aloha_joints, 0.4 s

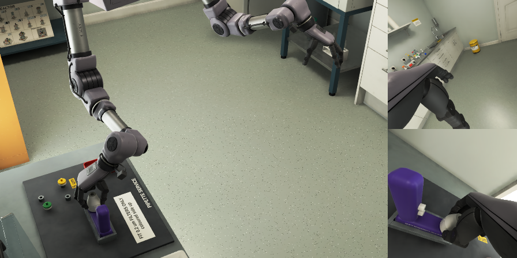R joints 15 10 66 -24 -96 114, 421 -458 849, 0 0 -100, -45 -89 0, 32, tips 18 24 124, 23 71 125, 5 70 125, -11 40 61, -27 37 55. L joints 19 20 99 3 -78 33, 576 429 1061, 13 -4 -99, -86 -50 -9, 96, tips 15 12 123, 26 -105 124, 5 -106 125, -16 -106 122, -40 -102 103. Torso joints 585. Base. Camera 1515 -968 1990, -61 52 -60, 66 75 -2
[0.323, 0.357, 1.725, 0.060, -1.363, 0.569, 1.00, 0.015, 0.012, 0.123, 0.026, -0.105, 0.124, 0.005, -0.106, 0.125, -0.016, -0.106, 0.122, -0.040, -0.102, 0.103, 0.253, 0.168, 1.156, -0.427, -1.682, 1.983, 0.33, 0.018, 0.024, 0.124, 0.023, 0.071, 0.125, 0.005, 0.070, 0.125, -0.011, 0.040, 0.061, -0.027, 0.037, 0.055, 0.585, 0.000, 0.000, 0.000]

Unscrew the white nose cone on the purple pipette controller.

[0.323, 0.357, 1.726, 0.059, -1.362, 0.570, 1.00, 0.015, 0.012, 0.123, 0.026, -0.105, 0.124, 0.005, -0.106, 0.125, -0.016, -0.106, 0.122, -0.040, -0.102, 0.103, -0.022, 0.232, 1.477, -0.391, -1.245, 1.316, 0.18, 0.019, 0.065, 0.105, 0.021, 0.047, 0.117, 0.005, 0.049, 0.116, -0.011, 0.041, 0.058, -0.027, 0.038, 0.053, 0.585, 0.000, 0.000, 0.000]
